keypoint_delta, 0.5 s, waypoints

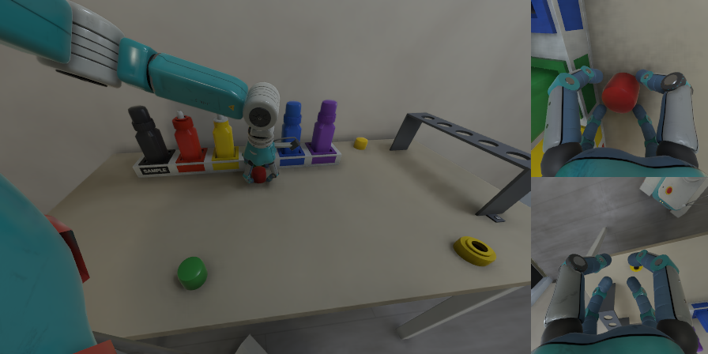R 447 91 28, 1 100 1, -59 0 80, 33, tips 0 -23 123, 23 0 123, 0 23 123, -23 0 123. L -18 310 421, -5 96 29, 78 22 -59, 57, tips 0 35 123, 35 0 123, 0 -35 123, -35 0 123. Base. Head 38 38. Camera 337, 0 62 79, 100 0 0

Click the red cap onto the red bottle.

R501500500495500504501500496i500500500m500500500r500500499 L500499501476494516524508480t500490500i490500500m500509500r509500500 B500500500
